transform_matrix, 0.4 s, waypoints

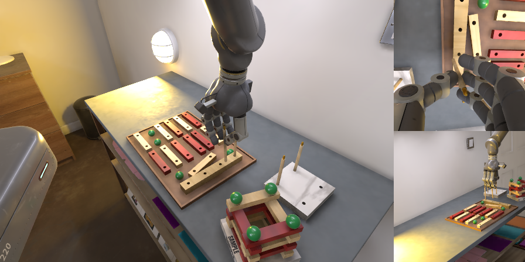R 517 273 144, -5 11 -99, -40 91 11, 4, tips 0 -14 175, 30 7 176, 0 13 179, -30 7 176. Base. Camera 366 -195 531, 12 79 -60, 98 -20 -6
matrix: -0.913 -0.405 -0.046 0.517 -0.408 0.907 0.105 0.273 -0.001 0.115 -0.993 0.144; gripper: 0.004; thumb: 0.000 -0.014 0.175; index: 0.030 0.007 0.176; middle: 0.000 0.013 0.179; ring: -0.030 0.007 0.176
base: 0.000 0.000 0.000

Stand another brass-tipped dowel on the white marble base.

matrix: -0.907 -0.418 -0.044 0.648 -0.421 0.902 0.100 0.190 -0.002 0.110 -0.994 0.166; gripper: 0.000; thumb: 0.000 -0.008 0.173; index: 0.030 0.007 0.177; middle: 0.000 0.007 0.177; ring: -0.030 0.007 0.177
